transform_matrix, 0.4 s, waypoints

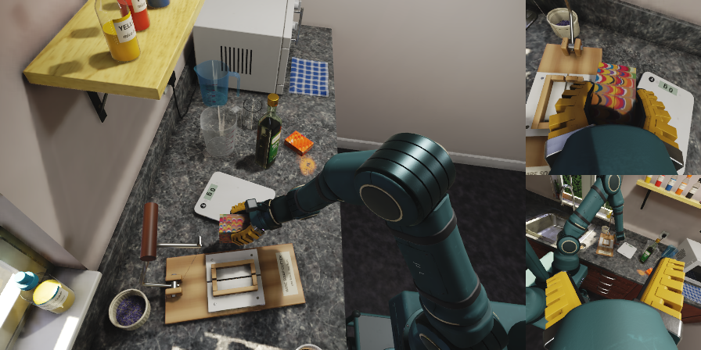R 347 -84 1442, -21 93 -31, 87 32 38, 87. L 284 620 1039, -11 79 -60, 99 15 0, 51. Camera -76 570 1773, 59 0 -81, 10 -99 7
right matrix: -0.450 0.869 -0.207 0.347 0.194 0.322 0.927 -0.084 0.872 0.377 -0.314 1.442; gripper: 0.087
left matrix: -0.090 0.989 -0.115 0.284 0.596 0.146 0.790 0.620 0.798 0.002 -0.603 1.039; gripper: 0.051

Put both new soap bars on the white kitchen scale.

right matrix: -0.450 0.869 -0.207 0.348 0.194 0.322 0.927 -0.085 0.872 0.377 -0.314 1.442
left matrix: -0.035 0.999 -0.039 0.378 0.597 0.052 0.801 0.631 0.802 0.005 -0.598 1.038; gripper: 0.038
